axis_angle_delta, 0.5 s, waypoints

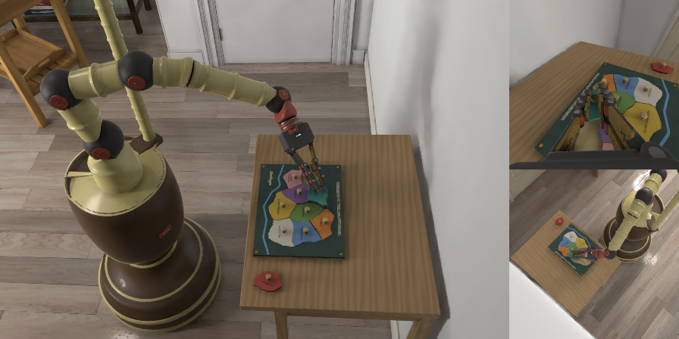R 644 310 89, 78 -31 -55, -38 -92 -1, 13. Camera 1145 -432 1239, -46 45 -77, 76 65 -8

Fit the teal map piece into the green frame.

position: -0.7 1.1 -2.3; rotation: 0.00 -0.07 -1.00 5.3; gripper: 0.0
